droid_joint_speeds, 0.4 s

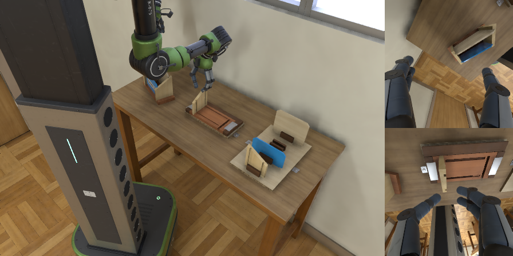R joints 35 -9 97 35 -102 93, 326 -335 161, -25 4 -97, -49 -87 9, 30, tips 0 -24 145, 12 23 147, -12 23 146. L joints -29 46 34 20 -115 31, 562 -79 254, 0 0 -100, -100 0 0, 126, tips 0 75 145, 12 -74 147, -12 -74 147. Torso joints 816. Base. Camera -771 -526 968, 71 15 -69, 19 -98 -1

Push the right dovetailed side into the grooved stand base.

[0.51, -0.23, 0.30, -0.31, -0.29, -1.09, 0.72, 0.000, 0.000, 0.000, 0.000, 0.004, -0.001, 0.000, 0.003, 0.000, 0.00, 0.00, 0.00, 0.00, 0.00, 0.00, 0.00, 0.000, 0.000, 0.000, 0.000, 0.000, 0.000, 0.000, 0.000, 0.000, 0.000, 0.000, 0.000, 0.000]
